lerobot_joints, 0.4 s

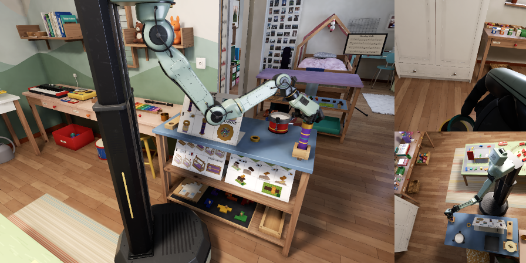R joints -2 28 91 -18 -79 65, 797 -12 211, 36 28 -89, 56 -83 -3, 22, tips 21 27 129, 23 83 131, 8 54 76, -13 52 68. Torso joints 650. Base. Camera 109 -903 665, 12 88 -46, 99 -15 -2
{"j1.pos": -1.8, "j2.pos": 28.2, "j3.pos": 90.6, "j4.pos": -17.8, "j5.pos": -78.9, "j6.pos": 64.6, "grip.pos": 19, "thumb_x.pos": 20.8, "thumb_y.pos": 27.4, "thumb_z.pos": 129.5, "index_x.pos": 22.8, "index_y.pos": 83.1, "index_z.pos": 130.7, "middle_x.pos": 8.3, "middle_y.pos": 54.2, "middle_z.pos": 76.0, "ring_x.pos": -13.3, "ring_y.pos": 52.0, "ring_z.pos": 67.6, "t1.pos": 649.8, "forward.pos": 0.0, "left.pos": 0.0, "turn_left.pos": 0.0}

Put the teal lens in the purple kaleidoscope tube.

{"j1.pos": -3.3, "j2.pos": 30.9, "j3.pos": 86.0, "j4.pos": -20.4, "j5.pos": -80.8, "j6.pos": 64.1, "grip.pos": 6, "thumb_x.pos": 20.6, "thumb_y.pos": 33.3, "thumb_z.pos": 127.1, "index_x.pos": 23.8, "index_y.pos": 75.5, "index_z.pos": 127.8, "middle_x.pos": 8.3, "middle_y.pos": 54.3, "middle_z.pos": 76.0, "ring_x.pos": -13.3, "ring_y.pos": 52.1, "ring_z.pos": 67.7, "t1.pos": 649.8, "forward.pos": 0.2, "left.pos": 0.0, "turn_left.pos": 0.0}
